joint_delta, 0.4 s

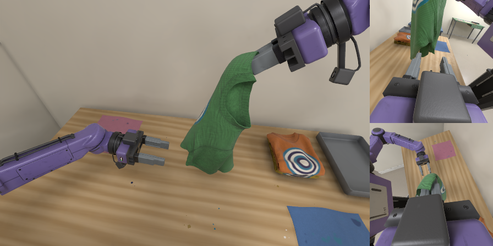R joints 107 45 115 96 -26 -92 9, 464 -56 518, 11 76 -64, 99 -15 0, 7. L joints 58 74 109 115 -2 -59 -76, 436 120 251, -1 -99 -14, -100 1 0, 50. Torso joints 742. Base. Head 8 44. Camera 132 11 682, 71 10 -69, 14 -99 0

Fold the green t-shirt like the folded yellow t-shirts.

R505518500532453527502501 L500500500501500500500500
